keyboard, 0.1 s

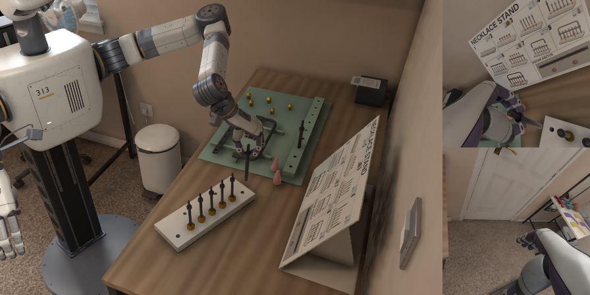R -436 656 546, -1 100 0, 39 0 -92, 96, tips 15 -12 123, 21 106 124, 4 106 125, -13 107 122, -28 104 102. L 73 721 882, 0 100 1, -100 0 5, 12, tips 15 -32 124, 24 -59 125, 6 -59 125, -10 -42 58, -22 -41 52. Base. Camera 897, 0 62 78, 100 1 0

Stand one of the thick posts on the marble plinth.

L> a1 f9 s1 x12
